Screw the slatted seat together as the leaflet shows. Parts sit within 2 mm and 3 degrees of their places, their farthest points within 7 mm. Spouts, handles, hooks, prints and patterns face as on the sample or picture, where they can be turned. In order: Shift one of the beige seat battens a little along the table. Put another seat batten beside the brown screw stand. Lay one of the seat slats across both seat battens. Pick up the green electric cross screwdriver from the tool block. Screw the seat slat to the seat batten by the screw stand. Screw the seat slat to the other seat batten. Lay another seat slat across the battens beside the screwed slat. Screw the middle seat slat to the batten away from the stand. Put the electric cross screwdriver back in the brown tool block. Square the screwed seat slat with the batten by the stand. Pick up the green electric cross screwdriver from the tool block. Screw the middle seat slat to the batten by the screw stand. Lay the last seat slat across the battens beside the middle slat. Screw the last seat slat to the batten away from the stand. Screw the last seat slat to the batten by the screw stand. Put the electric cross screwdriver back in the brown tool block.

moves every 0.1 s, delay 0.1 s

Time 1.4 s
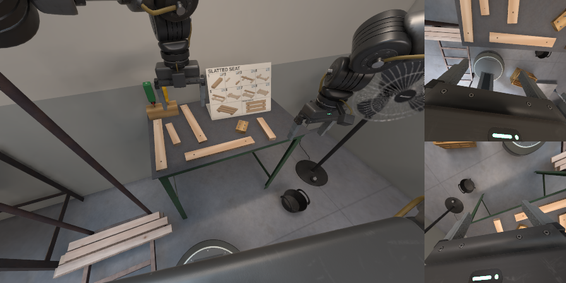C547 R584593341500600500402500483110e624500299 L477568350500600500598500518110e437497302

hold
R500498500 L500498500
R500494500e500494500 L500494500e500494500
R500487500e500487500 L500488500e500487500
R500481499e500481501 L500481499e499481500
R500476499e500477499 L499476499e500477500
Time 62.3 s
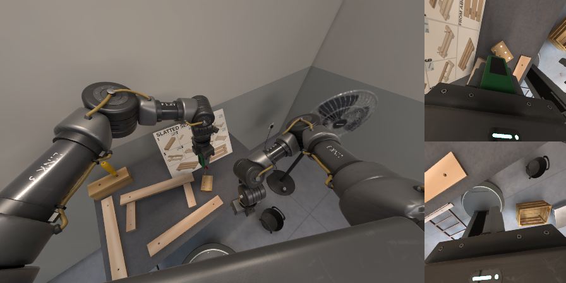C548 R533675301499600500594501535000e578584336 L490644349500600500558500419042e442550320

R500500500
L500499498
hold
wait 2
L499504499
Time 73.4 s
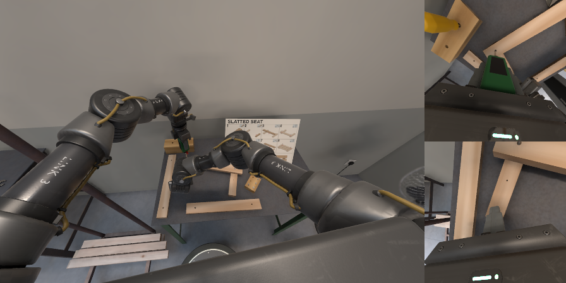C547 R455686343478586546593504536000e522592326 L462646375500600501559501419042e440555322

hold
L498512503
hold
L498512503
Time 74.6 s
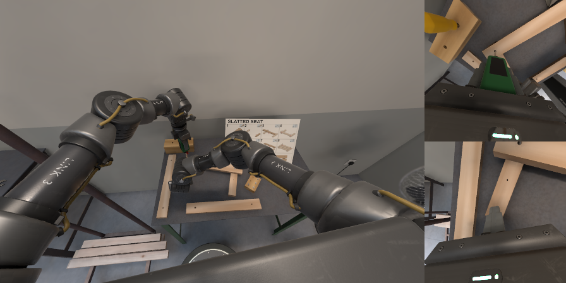C547 R455686343478586546593504536000e522592326 L462647375501600500559500419042e440556322

L497512504
L497513503
hold
hold
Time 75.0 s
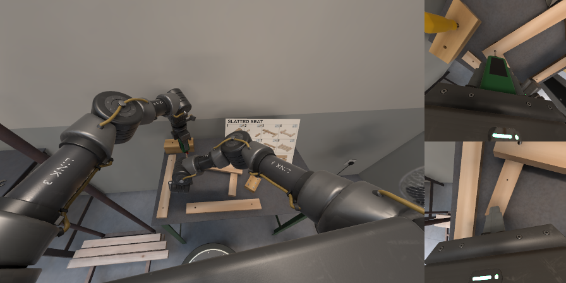C547 R455686343478586546593504536000e522592326 L462648375501600500559500419042e440556322

hold
L497513504
hold
hold
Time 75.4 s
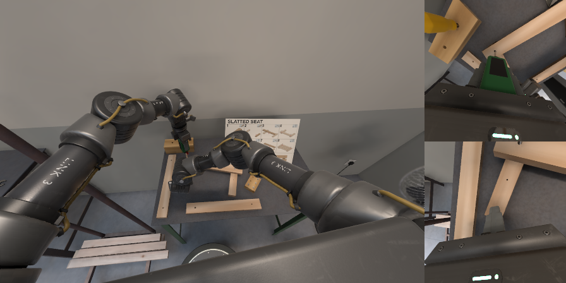C547 R455686343478586546593504536000e522592326 L462648376501600500559500419042e441557322

L497513503
hold
L497514503
hold
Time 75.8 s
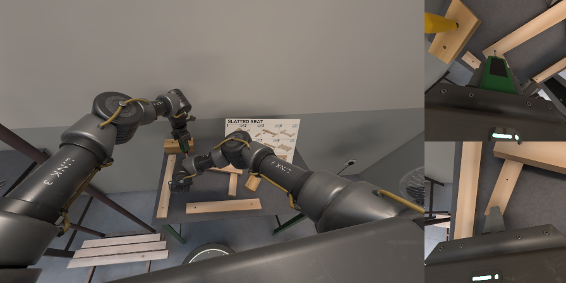C547 R455686343478586546593504536000e522592326 L462648375501600500559499419042e440556322

hold
hold
L497515504
hold
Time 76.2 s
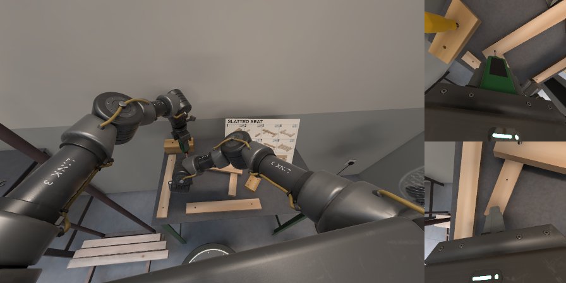C547 R455686343478586546593504536000e522592326 L462648376501600500559500419042e440557322

hold
L498515503
hold
hold
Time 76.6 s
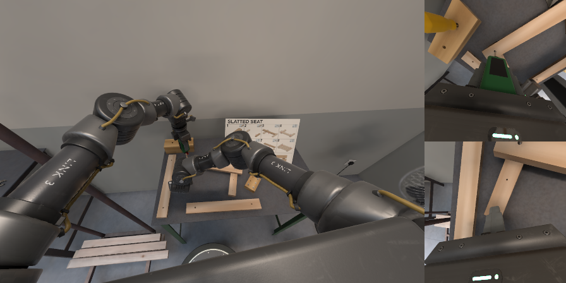C547 R455686343478586546593504536000e522592326 L462648376501600500559500419042e441557322

hold
L497514503
hold
hold
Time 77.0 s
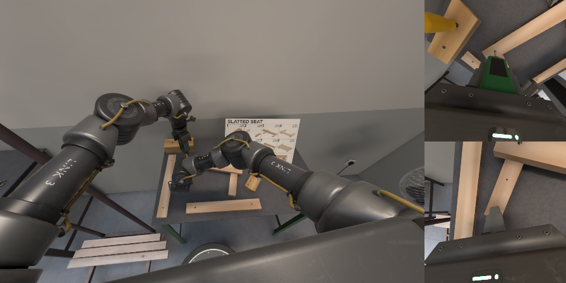C547 R455686343478586546593504536000e522592326 L462649376501600500559500419042e441557322

hold
R500510505 L498505503
R501509504 L498496503
R500505504 L498480503
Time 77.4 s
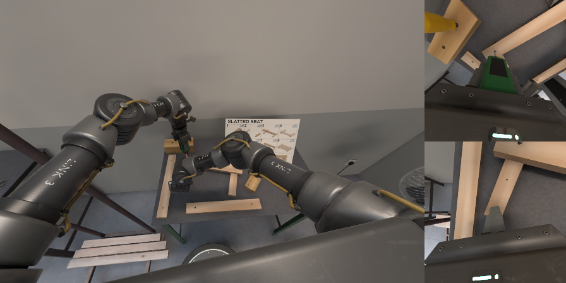C547 R455686342478586546593504536000e522592326 L462649375500600500559500419042e440556321

R500500505 L501465501
R501491504 L511457495
R503481498499500500500 L521456489
R512472490495500498500 L525454487
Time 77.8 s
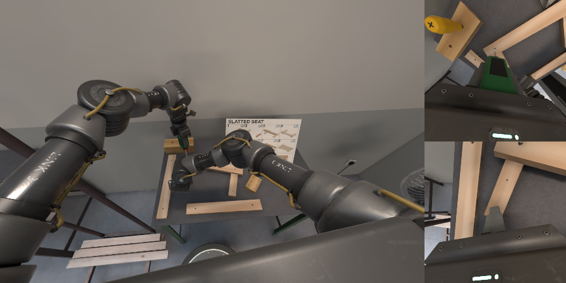C548 R456684342479587545593504536000e524589325 L465636373500600500558500419042e439545319

R522467482490500495500 L524453488
R531467474485500493500 L519458490
R535469470483500492500e516476516 L515465492e507474495
R538470468482500491500e513465516 L510474494e507478495
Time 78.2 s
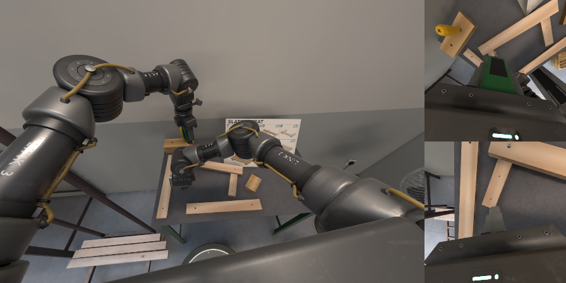C547 R465671334484593532593504535000e530582332 L473619369500600500558500419042e440533318

R538470468482500491500e509455516 L507483495e506485497
R537472470482500491500e508453513 L503492497e503492498
R532476473484500492500e508459510
R524482480488500493500e505468506
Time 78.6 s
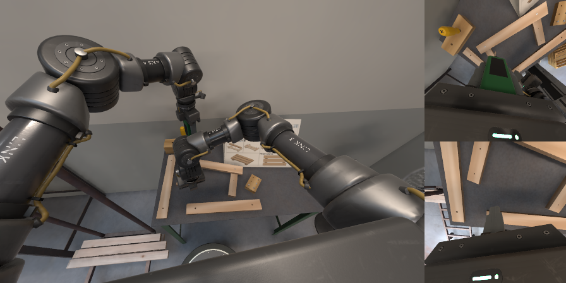C547 R479660323495599510594502535000e534565338 L476613367500600500558500419042e442529317

R515489487492500496500e503481503
R508494492e500489501 L500499500
R504498496498500499500e499497500
R501499498499500499500
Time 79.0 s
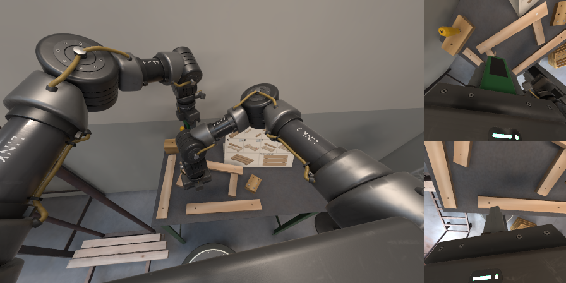C548 R485655318499600501594500535000e535559338 L476613367500600500558500419042e442529317

hold
hold
hold
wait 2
L501499498
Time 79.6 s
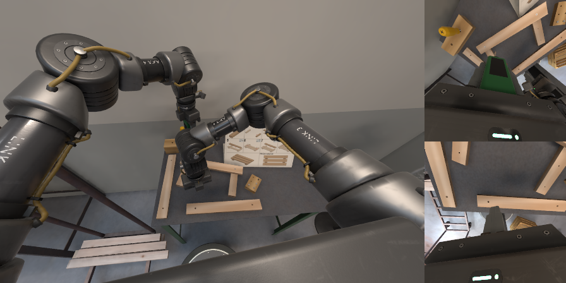C548 R485655318500600500594500535000e535559338 L476613368500600500558500419042e442529317

hold
hold
hold
B500500501
B500500509
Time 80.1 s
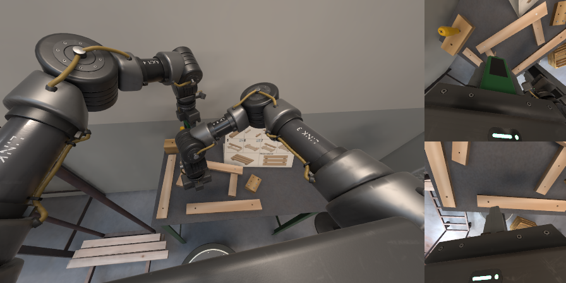C548 R485655318500600500594500535000e534559338 L476613367500600500558500419042e442529317

B500500523
L498499499 B500500539
R497500499 B500500552
B500500563
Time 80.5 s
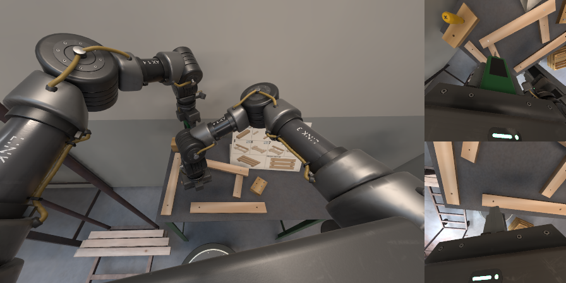C548 R484655318500600500594500535000e534559338 L475613367500600500558500419042e441529317

L497499499 B500500568
B500500570
L501498498 B500500567
B500500560
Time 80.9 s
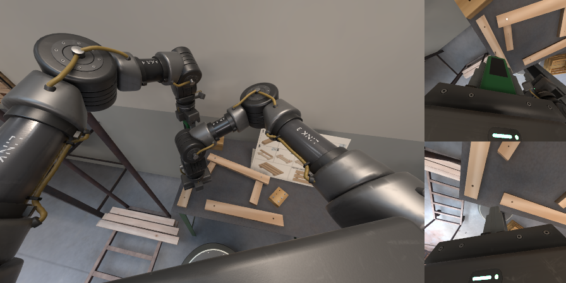C548 R484655317500600500594500535000e535559338 L475613367500600500558500419042e441529317

B500500550
B500500537
L502499500 B500500521
R502500500
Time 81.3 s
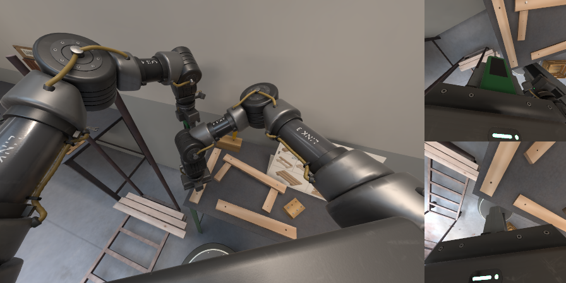C547 R485655318500600500594500535000e535559338 L476613367501600500558500419042e442529317

R503500500 L504499500
hold
hold
hold
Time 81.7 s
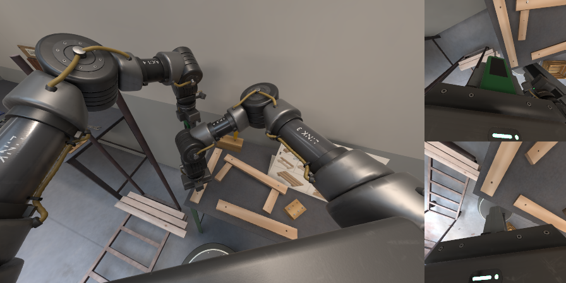C548 R484655318500600500594500535000e534559338 L476613367500600500558500419042e441529317

hold
R508504501500503500540 L495498493
R519509503500506500540 L492499484
R533517507500512500540 L484499472
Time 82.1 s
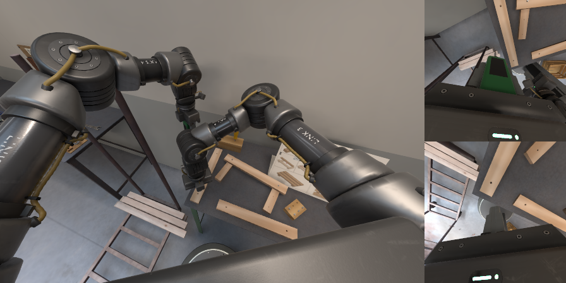C548 R488657318500600500595500532010e538560339 L474613365500600500558500419042e438528317

R541522511500516500540 L477499463e452483493
R540524516500519500540 L471498456e449482490
R531521522500520500533 L470498452e450486488
R517518527500520500500 L470498452e452492487
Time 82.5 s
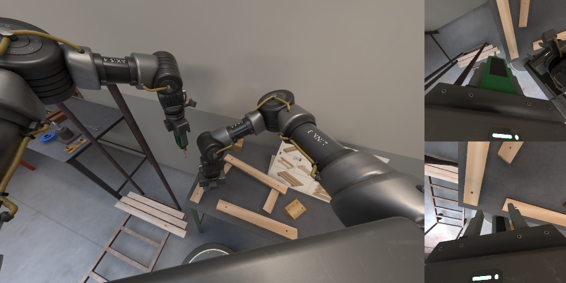C548 R502666325500600500600500507068e553567341 L464613349500600501558501419042e417523313

R505515532500520500500 L470499452e455494486
R491511538500521500500 L470499452e459496485
R480507543501520500500 L469499452e460496483
R473504541501518500500 L469499453e463497482
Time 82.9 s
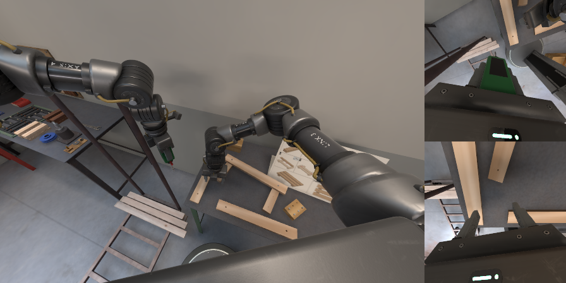C548 R500671339500600500598500480072e553570340 L453613330500600501558501419042e400521307

R471501536501515500500 L470499453e464497481
R476499526500511500500 L474499457e469497482
R484499517500507500500 L478499464e475498484
R493499509 L484499474e483498488
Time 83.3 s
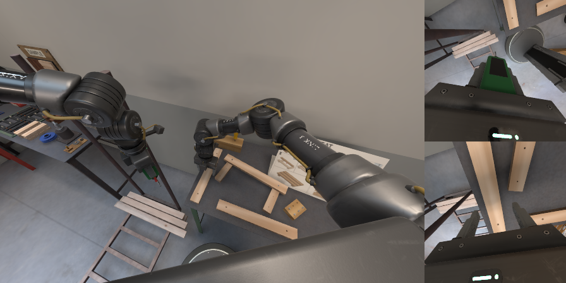C547 R492671351500600499593499464072e543571339 L443613314501600501558500419042e388520300

L490499483
R501500501
L499499497
hold
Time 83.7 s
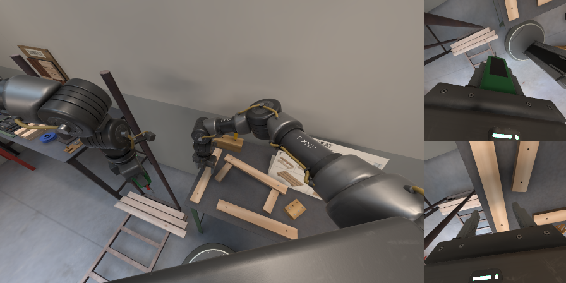C548 R491671351500600500593500463072e542571338 L439613309500600500558500419042e384520298

hold
R503506506
R506514513
R509524519
R509531520
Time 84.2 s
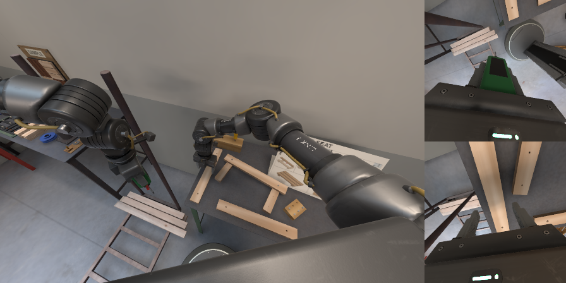C547 R492674355500600500593500463072e541575338 L439613309500600500558500419042e385520298

R506536515501499500500
R503536507
R501529501501500500500
R500521500
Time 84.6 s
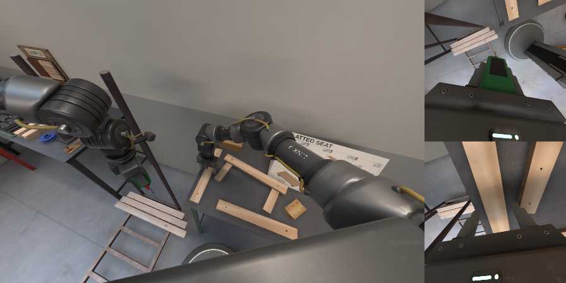C548 R494688360500600500593500464072e536584333 L439613309500600500558500419042e384520298

R500511500
hold
hold
hold
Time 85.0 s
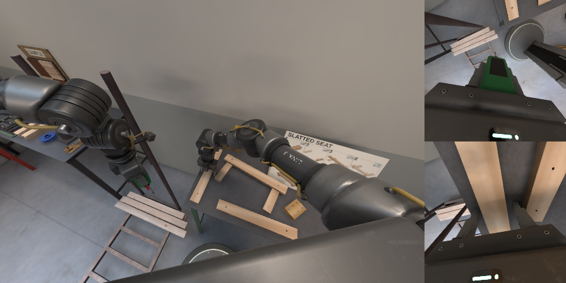C547 R494692360500600500593500463072e535586332 L439613309500600500558500419042e384520298

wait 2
R500500500500500500460
R500500500500500500460
R500500500500500500460
R500499500500500500460
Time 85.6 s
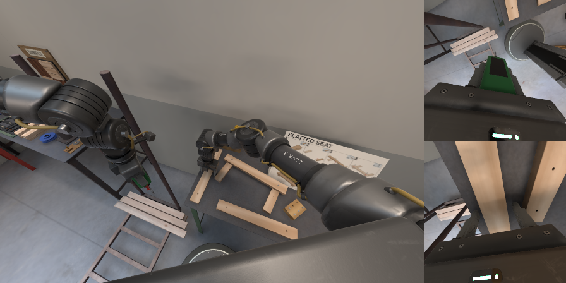C547 R494692360500600500593500463070e535586332 L439613309500600500558500419042e384520298

R500499499500500500460
R500499499500500500490
R500499500500500500490
R500499500500500500490
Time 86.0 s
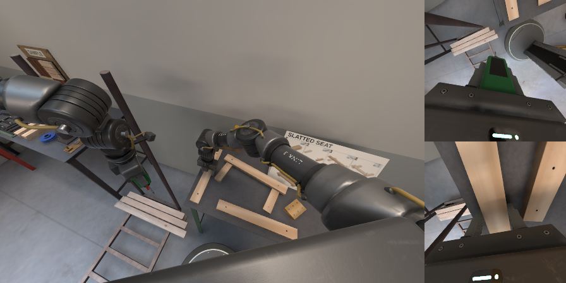C548 R494692360500600500593500463050e535586332 L439613309500600500558500419042e384520298

hold
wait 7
R501490499
R501480498
R505469495500497500500
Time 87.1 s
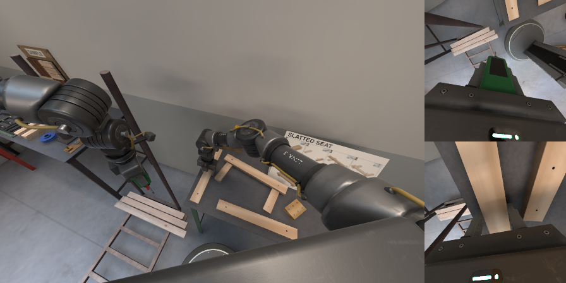C548 R494690360500600500593500463050e537584333 L439613309500600500558500419042e385520298

R509465487500493500500
R516468477500485500500e530471516
R522477468499477500500e531474513
R528485465499473500500
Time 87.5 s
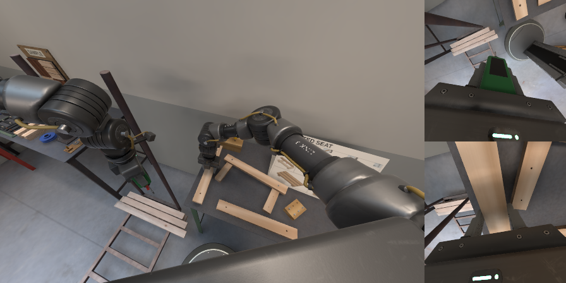C548 R498678353500600501597500477050e548573339 L439613309500600500558500419042e384520298

R532489468499472500500
R538492475499472500500
R543495484499472500500
R547497493499472500500
